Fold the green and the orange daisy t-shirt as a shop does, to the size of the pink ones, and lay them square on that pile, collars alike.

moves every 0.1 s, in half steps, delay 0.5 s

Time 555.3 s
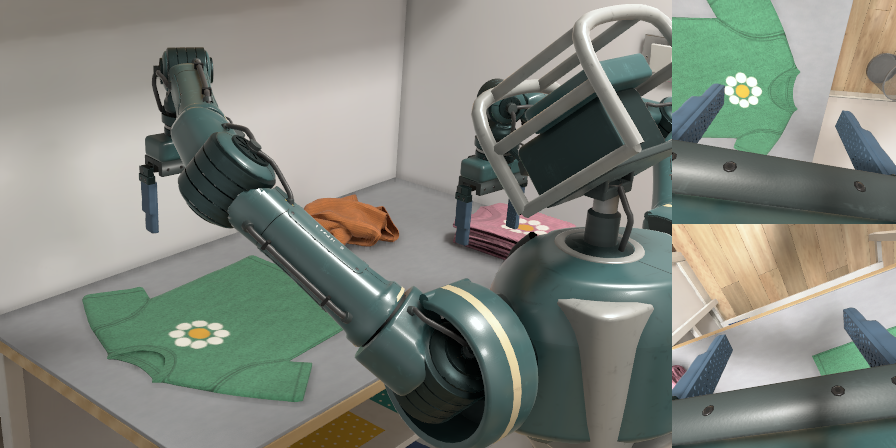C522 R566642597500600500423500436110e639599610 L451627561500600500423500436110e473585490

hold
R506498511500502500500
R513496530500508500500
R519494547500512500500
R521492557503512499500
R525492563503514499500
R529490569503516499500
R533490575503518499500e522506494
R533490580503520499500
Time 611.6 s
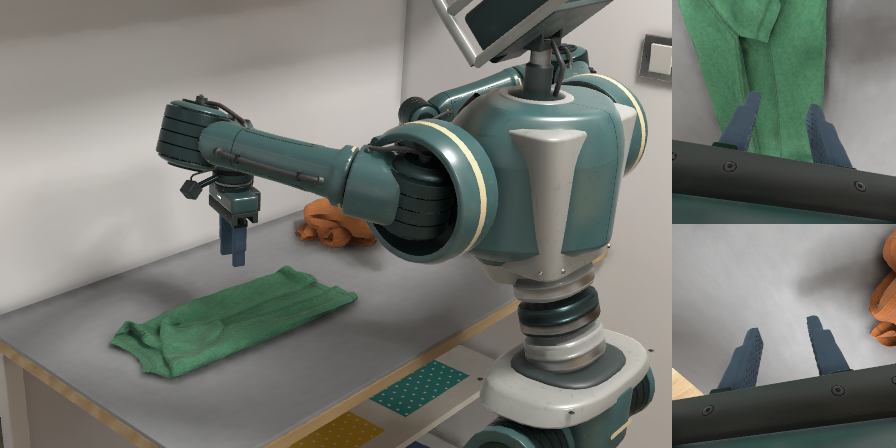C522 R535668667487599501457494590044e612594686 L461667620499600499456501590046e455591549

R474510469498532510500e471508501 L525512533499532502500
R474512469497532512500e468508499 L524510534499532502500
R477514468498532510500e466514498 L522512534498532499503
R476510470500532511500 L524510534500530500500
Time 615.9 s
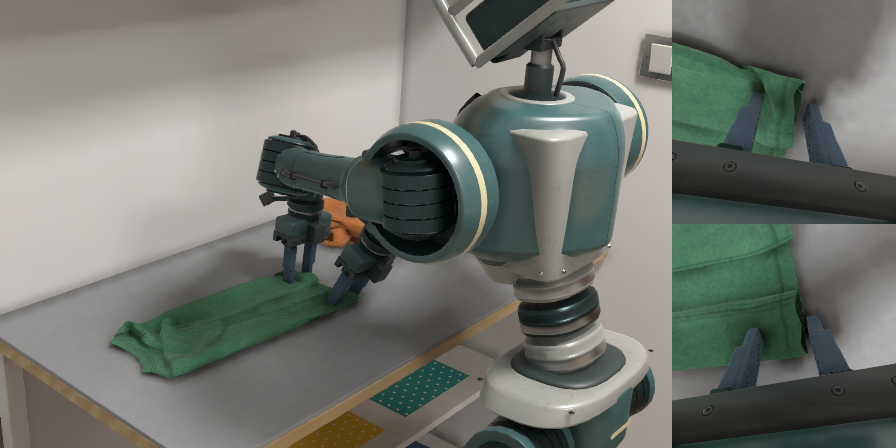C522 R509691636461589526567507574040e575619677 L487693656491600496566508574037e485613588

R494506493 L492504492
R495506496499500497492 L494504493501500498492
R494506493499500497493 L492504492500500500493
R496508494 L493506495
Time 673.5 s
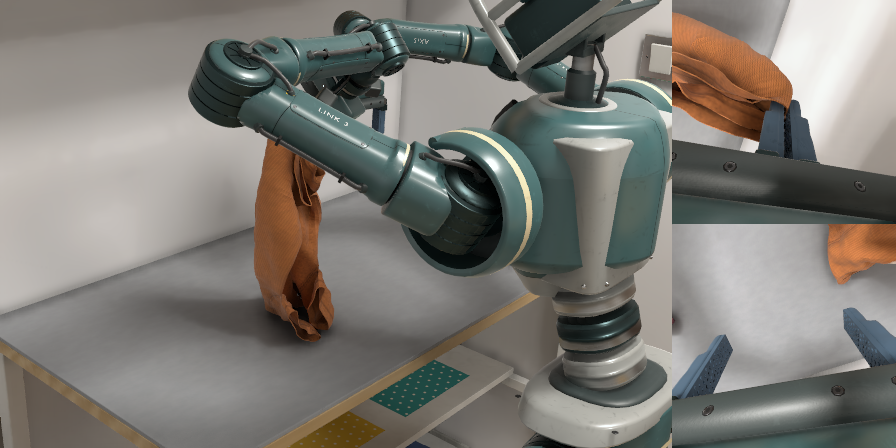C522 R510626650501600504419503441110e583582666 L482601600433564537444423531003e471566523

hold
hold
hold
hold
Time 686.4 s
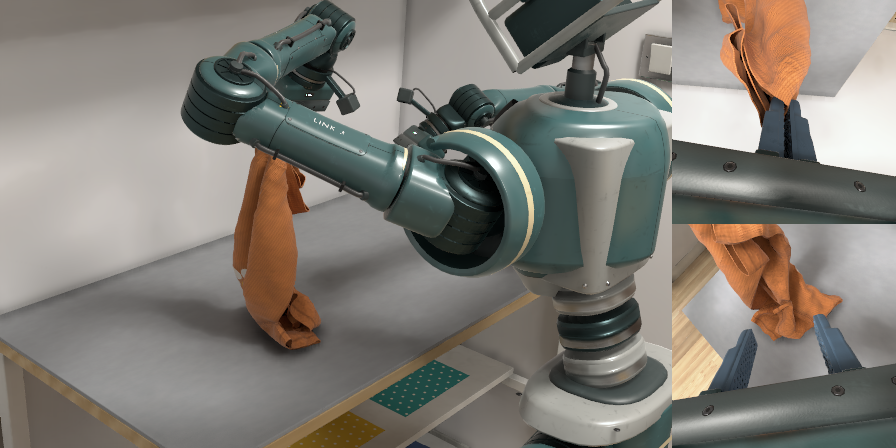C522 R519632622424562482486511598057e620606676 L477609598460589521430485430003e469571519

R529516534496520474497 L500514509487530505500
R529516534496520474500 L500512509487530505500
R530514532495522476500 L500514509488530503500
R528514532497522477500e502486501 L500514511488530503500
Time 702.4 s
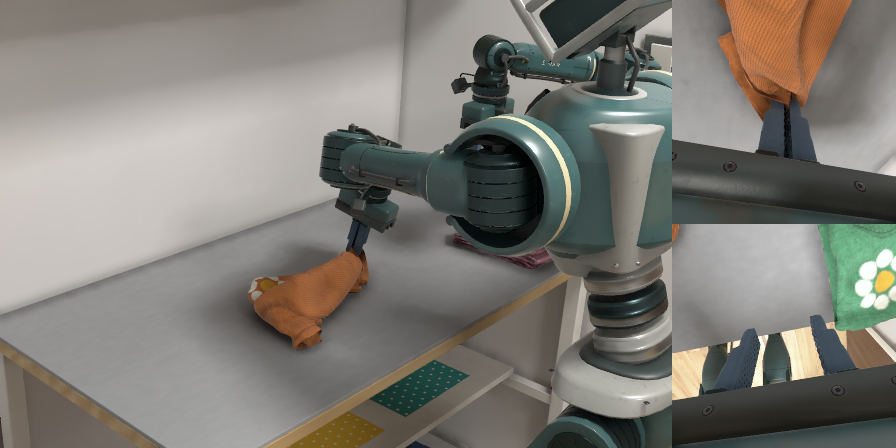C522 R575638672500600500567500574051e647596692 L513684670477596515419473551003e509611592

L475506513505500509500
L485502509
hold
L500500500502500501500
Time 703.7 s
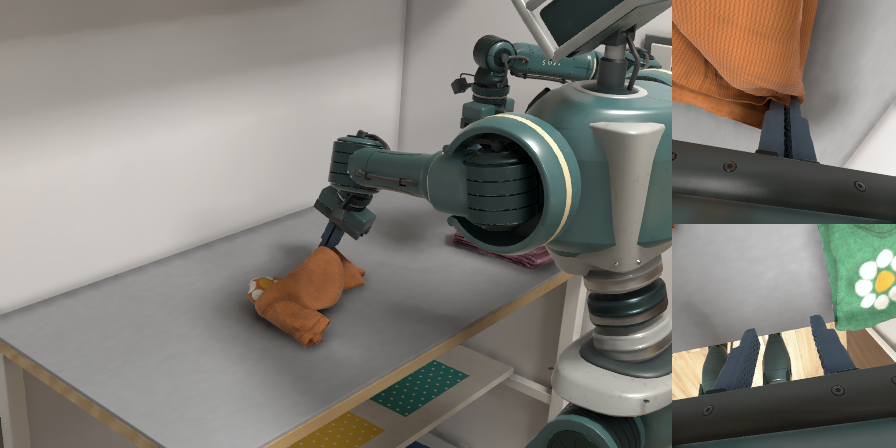C522 R575639672500600500567500574051e647596692 L500687677464591523424458548003e513614594

hold
hold
hold
L500500500500500500514
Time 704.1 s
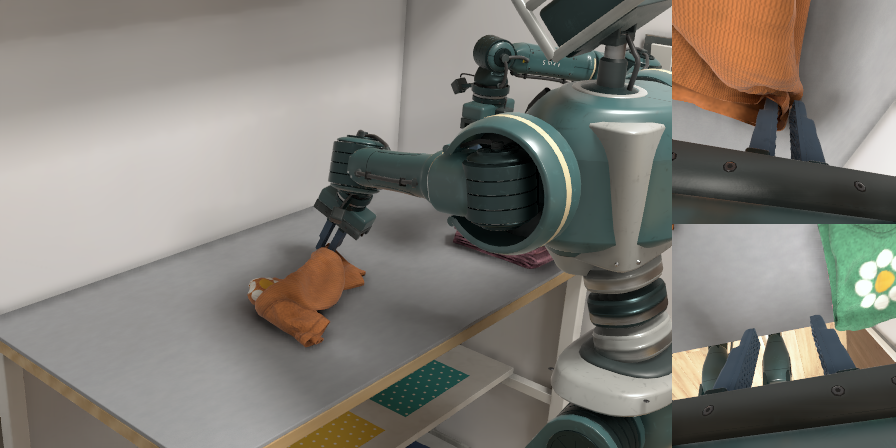C522 R575639672500600500567500574051e647596692 L500687677464591523423458548013e513614594

hold
hold
hold
L503494499500500500503
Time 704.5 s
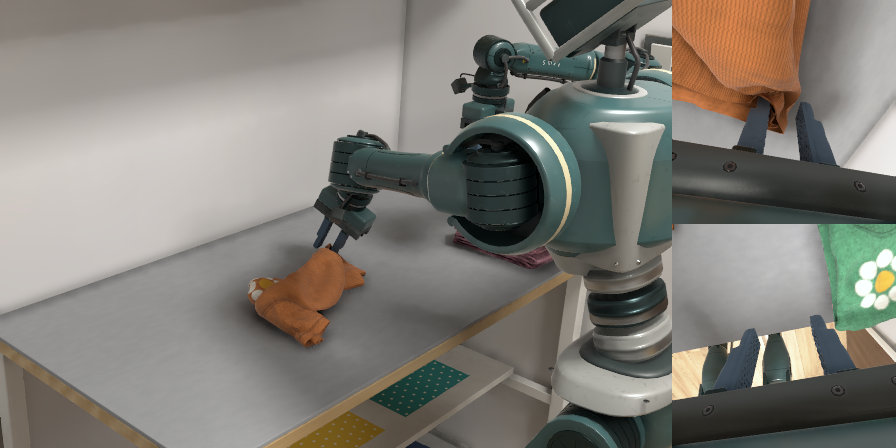C522 R575639672500600500567500574051e647596692 L500687677464591523423458548026e513614594

L505472498
L505450498500500500503
L507442499
L508444497500500500504e486462496
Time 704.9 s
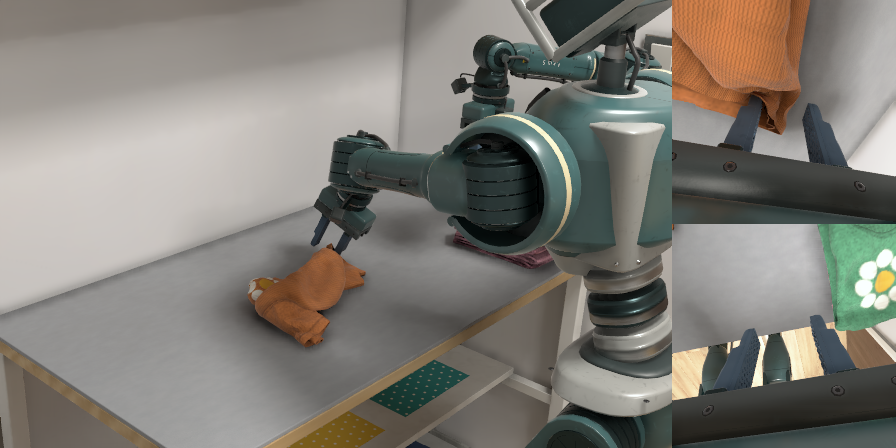C522 R575639672500600500567500574051e647596692 L500687677464591523423458548040e513614594

L508444497e488462497
L508448492498502499500e488462493
L505462474494506498500e474474480
L499476456493512495500e457474464
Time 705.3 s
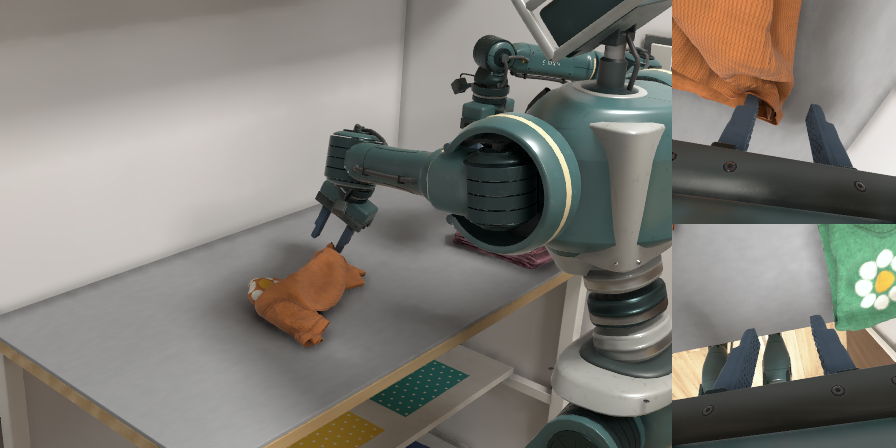C522 R575639672500600500567500574051e647596692 L501682677464591523424457548046e511611593

L497482442492516494500e449480452
R500498500e498492499 L496474435492518494500e449474447
Re498502499 L498476425490520493500e449478441
L496472420490522493500e451472433
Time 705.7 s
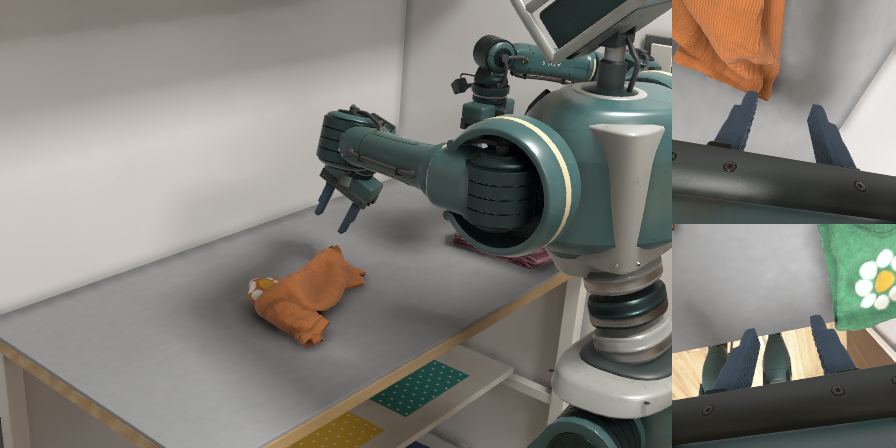C522 R575638672500600500567500574051e647596692 L503670676465591523424458549050e508603592

L495470415488522493500
L497468411487524490500
L497468407487524490500
L496466404486524492500
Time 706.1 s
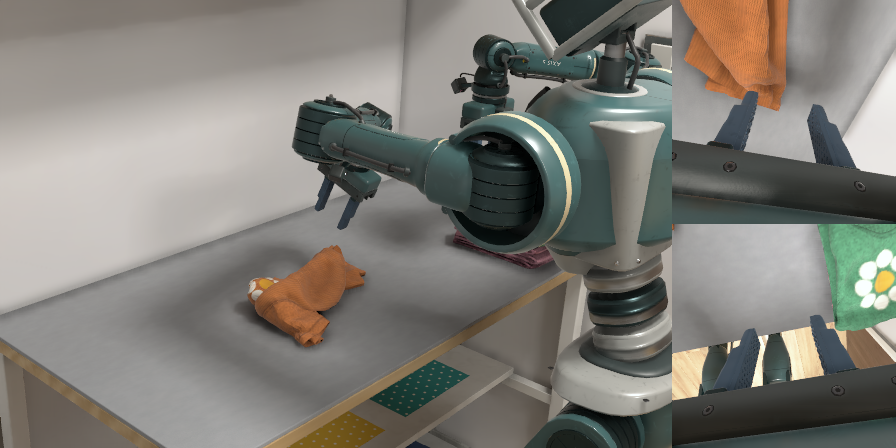C522 R575639672500600500567500574051e647596692 L502664664470593522428463559050e498597582

L496466404486526492500
L496466404487526490500
L495468406487524490500e483482419
L496468409489524491500e488484421
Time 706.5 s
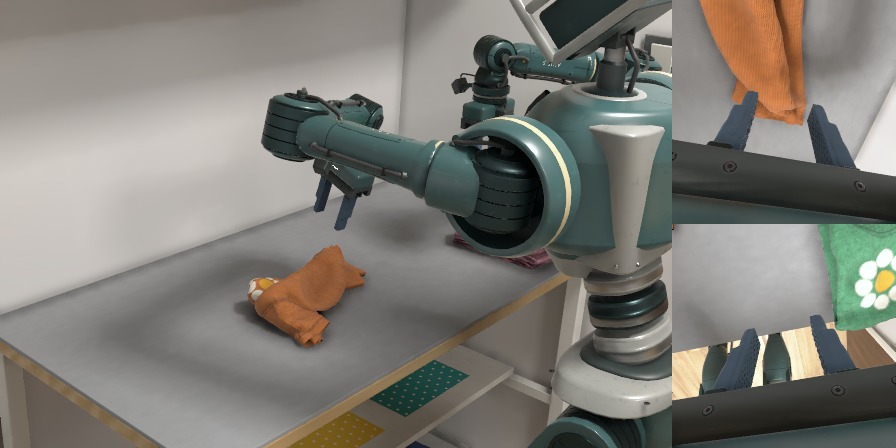C522 R575638672500600500567500574051e647596692 L502658646479596519438472573050e487592567

L496468413488524493500e493488425
L496470418488522493500e497492431
L496472424488520493500e500496439
L496476433490518493500e501498442
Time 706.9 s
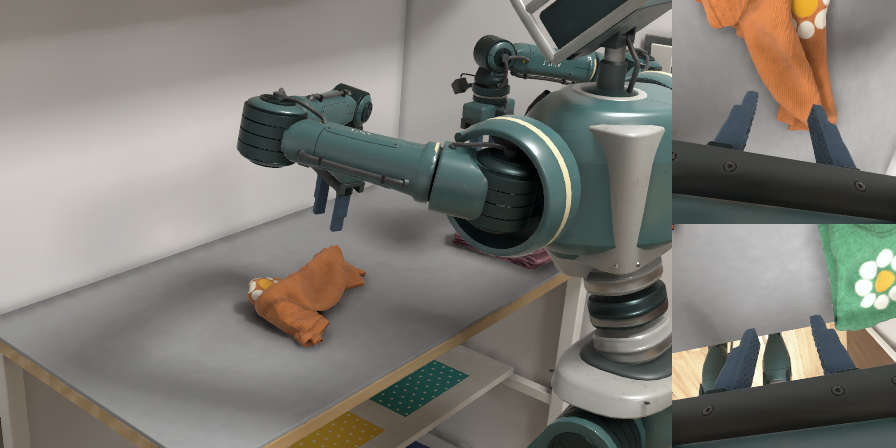C522 R575639672500600500567500574051e647596692 L501650626488598513451483586050e481589549

L497480442492516494500e504498451
L498484454493512495500e505494463
L500490476e502498479
L499498493498502499500
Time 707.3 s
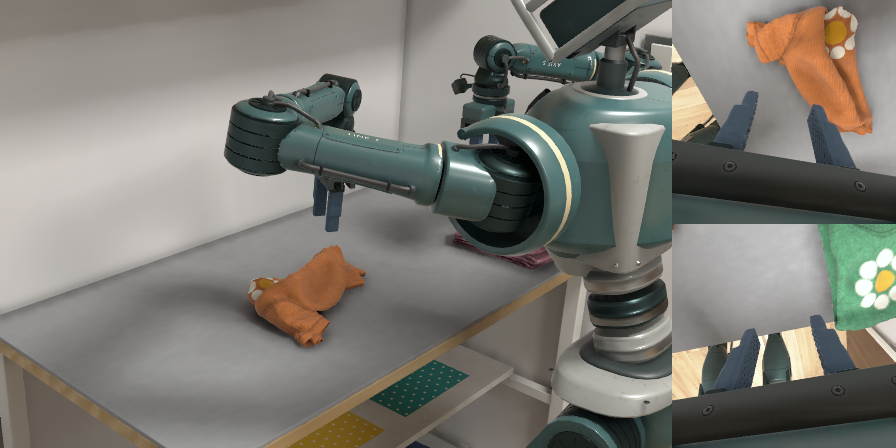C522 R575639672500600500567500574051e647596692 L500644607495600506467492594050e479586532

hold
hold
hold
hold
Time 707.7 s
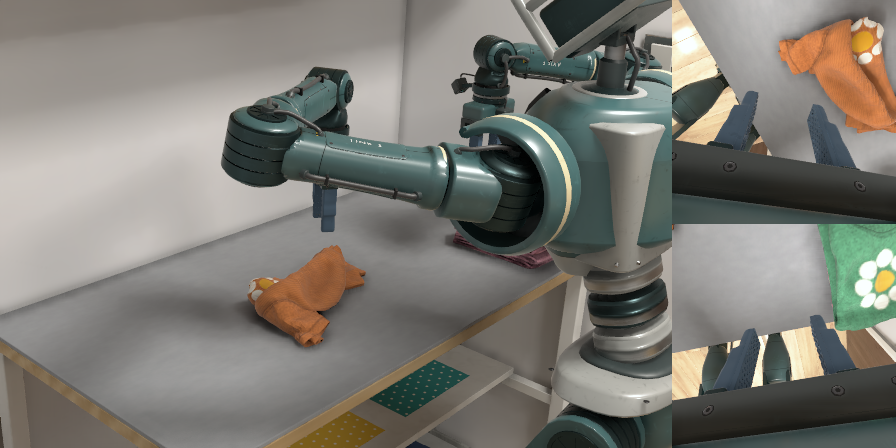C522 R575639672500600500567500574051e647596692 L499639594500600501478499597050e480585521

L500500500
hold
hold
L501504507500492500500
L504510515500486500500
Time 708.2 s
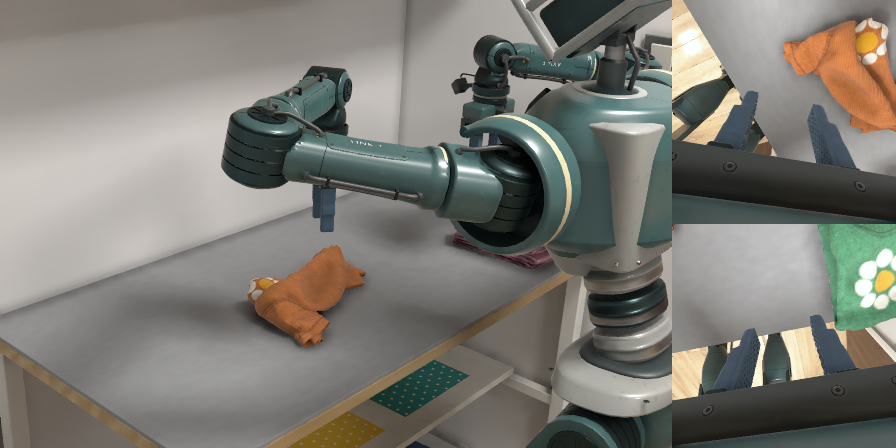C522 R575639672500600500567500574051e647596692 L499639593500600500479500598050e480585521

L506516520500482500500
L506518522500480500497
L506518522499478502500
L507518525501478503500
L510520528502476501500
L509522530500474500500
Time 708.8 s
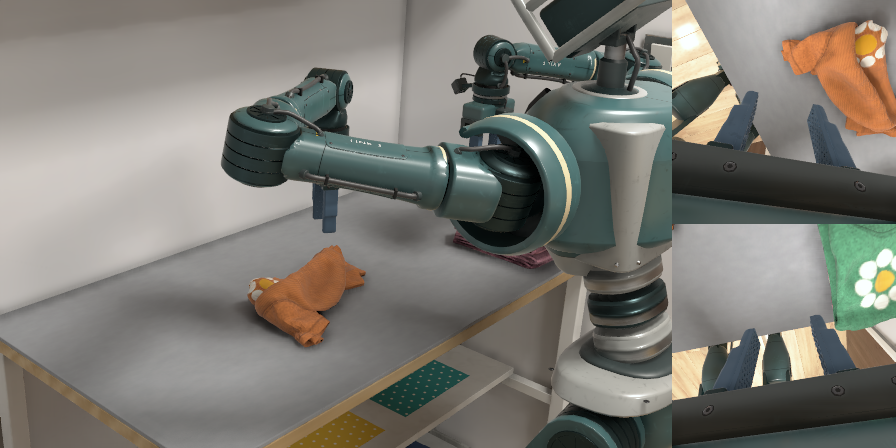C522 R575639672500600500567500574051e647596692 L500640595500600500472500596050e480586523

L508522532500472500500
L508524532502472501500
L510526533501470503500e502500536
L510526533501470503497
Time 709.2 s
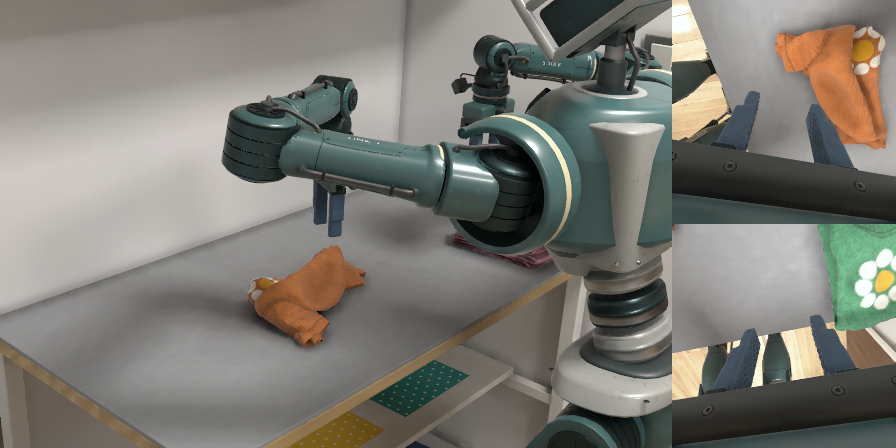C522 R575639672500600500567500574051e647596692 L501644600499600500457499590047e479586528

L510524537502468501500
L511526535500468500500
L510528537500468500500
L510528537502466501500
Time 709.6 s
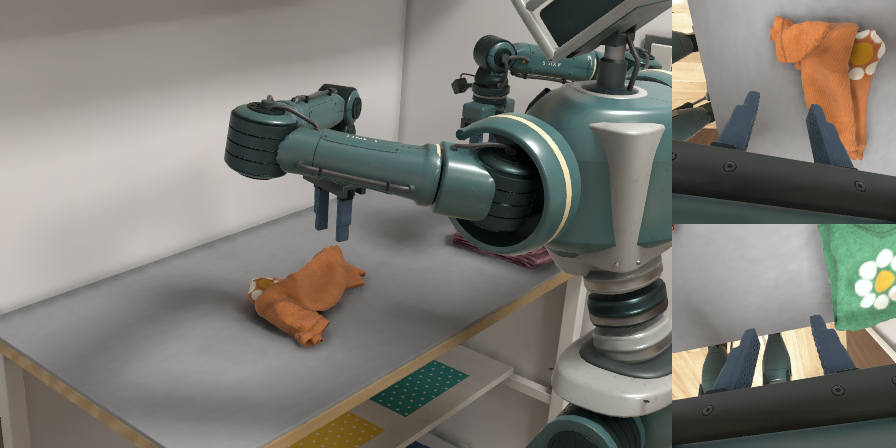C522 R575639672500600500567500574051e647596692 L503649607499600500439499579047e479588536

L512528538501466503500
L512528538501466503500
L512528538502466501500
L510528537500466500500e513510540
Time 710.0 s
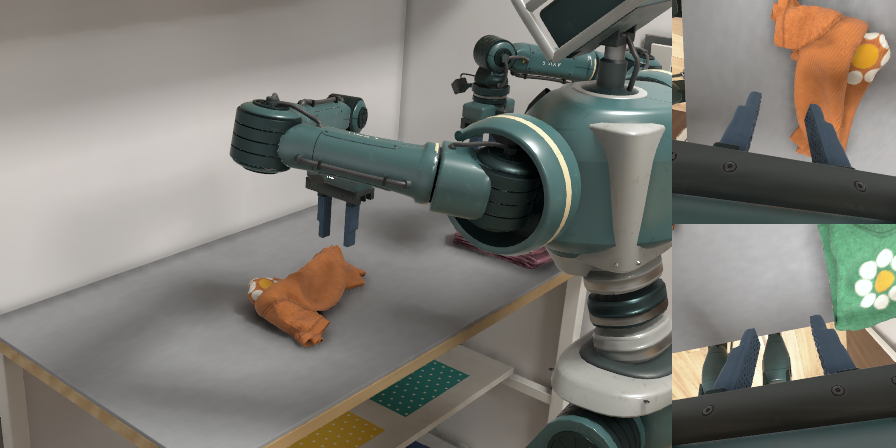C522 R575639672500600500567500574051e647596692 L505655615498600500422498562044e480589545

L510528537500466500500e515510541
L512528538502466501497e516512539
L510526537501468503500
L510526537501468503500
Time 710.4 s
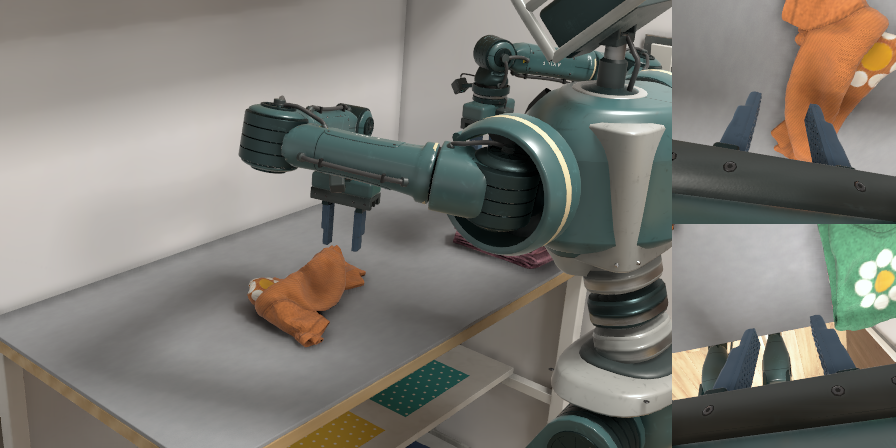C522 R575639672500600500567500574051e647596692 L508661623497600500408497540044e482592554

L511526535502468501500
L509526534502470501500
L510524533500470500500
L510524533500470500500
